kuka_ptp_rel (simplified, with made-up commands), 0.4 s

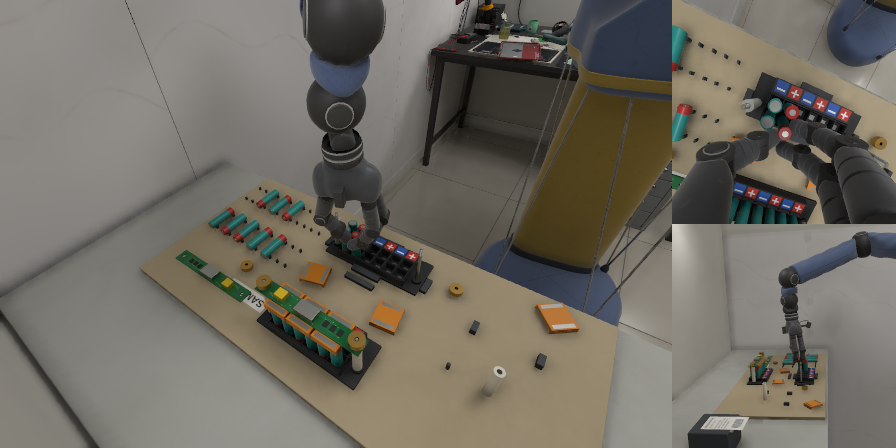R joints 105 56 -122 92 -74 12 22, 747 -509 88, -10 3 -99, -20 98 5, 2, tips 0 -16 176, 15 16 178, -15 0 175. Torso joints 712. Base. Camera 1147 -312 529, -64 -37 -67, -46 88 -5

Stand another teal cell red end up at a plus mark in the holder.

GRIP(3.0)
SET_thumb({thumb_x 0.0, thumb_y -8.0, thumb_z 2.8})
SET_index({index_x 0.0, index_y 10.5, index_z 3.0})
SET_middle({middle_x 0.0, middle_y 1.2, middle_z 0.1})
